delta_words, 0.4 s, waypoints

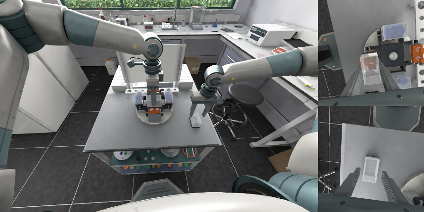R 227 504 379, 0 100 -1, -100 0 -2, 64. L -27 395 395, 0 100 0, -5 0 100, 45. Base. Camera 600, 0 75 66, 100 0 0

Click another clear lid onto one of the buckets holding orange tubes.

R right 1 down 31 near 2 tipaway 0 L right 2 down 35 near 3 tipaway 3 tipleft 2 close 10 B500500500
